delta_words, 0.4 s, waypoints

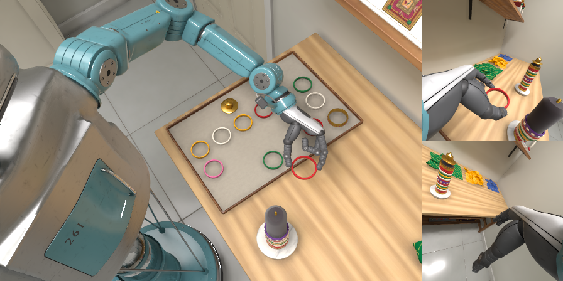R -98 814 -210, 0 100 0, 97 0 -24, 96, tips 15 -12 123, 21 106 124, 4 106 125. L 84 902 402, -14 61 -78, -99 0 17, 36, tips 16 -11 125, 15 -80 126, 6 -44 66. Base. Camera 1119, -14 87 47, 99 15 0

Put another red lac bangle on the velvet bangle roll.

R right 0 L left 69 up 64 near 112 tipnear 1 ccw 4 close 15t500494500i500506499m500500500
